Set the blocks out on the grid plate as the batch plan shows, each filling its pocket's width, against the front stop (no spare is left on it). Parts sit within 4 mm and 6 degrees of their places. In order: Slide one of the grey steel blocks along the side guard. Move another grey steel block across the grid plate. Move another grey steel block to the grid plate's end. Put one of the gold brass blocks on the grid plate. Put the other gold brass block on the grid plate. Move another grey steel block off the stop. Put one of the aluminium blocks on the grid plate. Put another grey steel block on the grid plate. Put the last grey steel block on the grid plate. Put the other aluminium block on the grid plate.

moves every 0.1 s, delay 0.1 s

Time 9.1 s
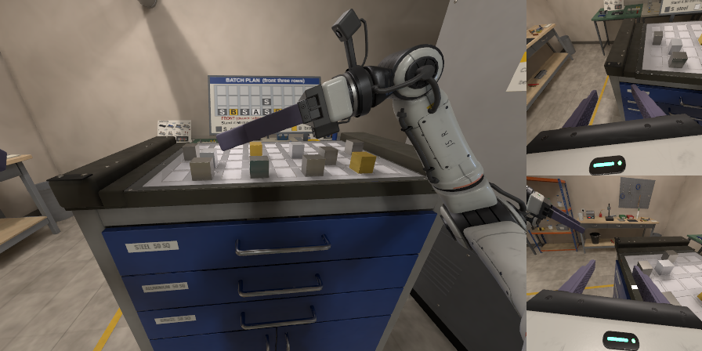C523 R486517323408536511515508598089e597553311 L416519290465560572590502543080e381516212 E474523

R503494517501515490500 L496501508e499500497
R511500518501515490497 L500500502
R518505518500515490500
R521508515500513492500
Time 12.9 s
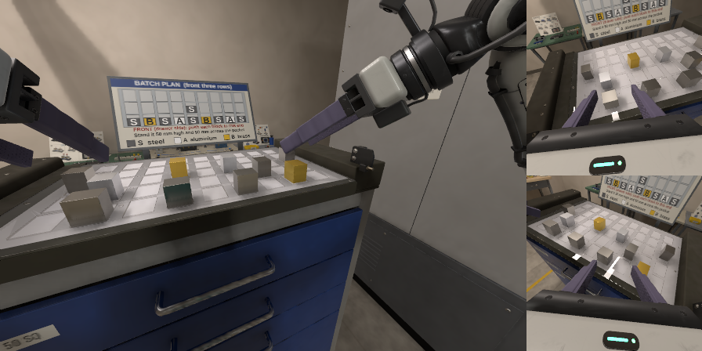C521 R524521333442557557570500571082e612539288 L434521313482557580598500521080e382517241 E488521

hold
hold
hold
hold
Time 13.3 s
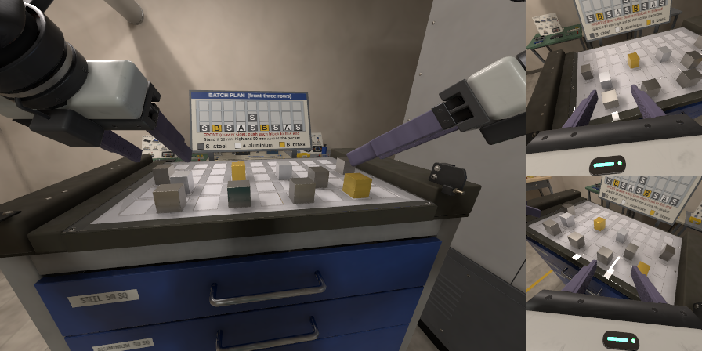C519 R547521326456557569584500554082e623540262 L455521326500557582600500499080e389518267 E501519

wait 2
R500500499 L500501501500500500497
R498501495500503500500 L497508504499498500500e498499497
R497502490500507500500 L494516508499495500500e497498495
R496503485500510500500 L491523512499493500500e498502499
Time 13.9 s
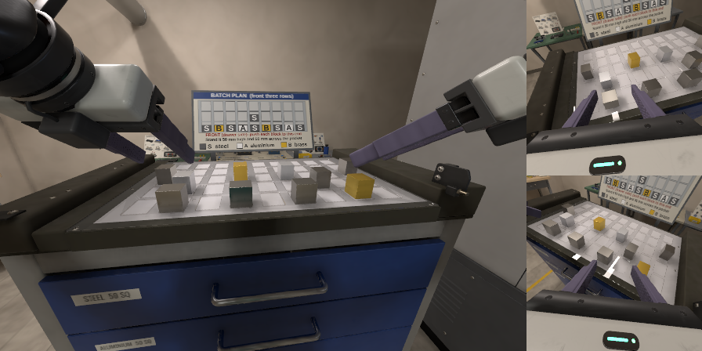C519 R548521325457557570585500553082e624539261 L456522326501557582600500499080e389518267 E502519

R495504482500511500500 L489527515498492500491
R495503484500510500500 L491524513498493500500
R497502489499507500500 L493517509499494500500
R499501494499503500500 L497509504
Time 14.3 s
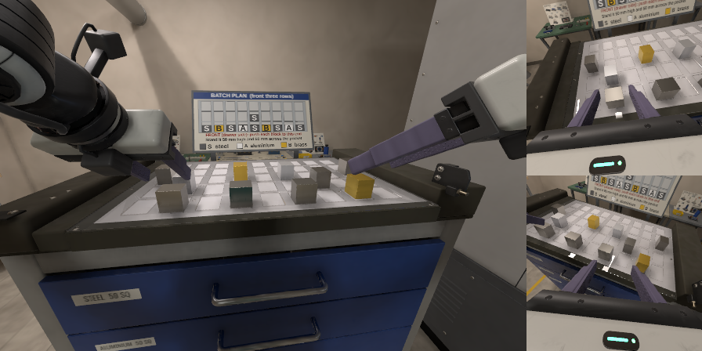C519 R546523317469557576593500538082e622535262 L452533332491560580599500511068e388520268 E502519

hold
R500501500500500500500
R500500500
L500501501
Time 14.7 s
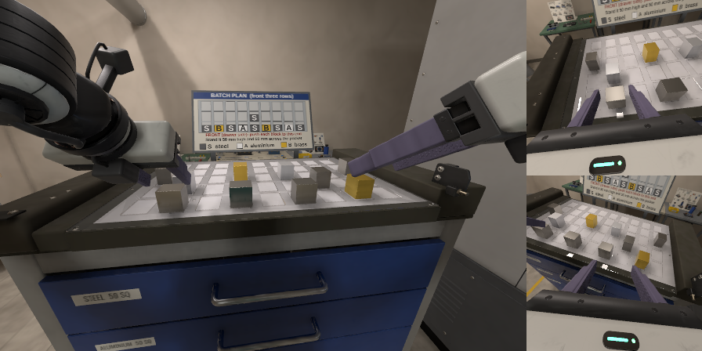C519 R546523316471557577594500535082e622534262 L451536334489560579599500514068e389521269 E502519

L499508505
L498517510
L498523514500499499500
L498524515
